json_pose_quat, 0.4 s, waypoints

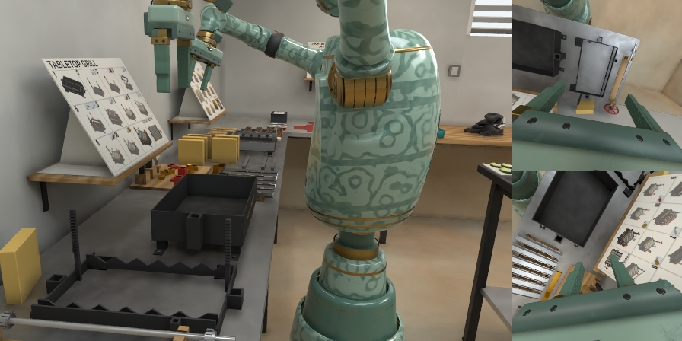R 497 -171 398, 19 31 -93, 65 67 36, 48. L 400 387 435, 0 0 -100, 0 100 0, 110. Base. Camera 186 1104 484, 9 -96 -27, -99 -10 3
{"right": {"position": [0.497, -0.171, 0.398], "rotation": [0.029, 0.362, 0.914, 0.183], "gripper": 0.048}, "left": {"position": [0.400, 0.387, 0.435], "rotation": [0.000, 0.000, 1.000, 0.000], "gripper": 0.110}, "base": [0.000, 0.000, 0.000]}

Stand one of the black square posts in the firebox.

{"right": {"position": [0.580, -0.242, 0.346], "rotation": [0.101, 0.522, 0.805, 0.262]}, "left": {"position": [0.400, 0.388, 0.435]}}
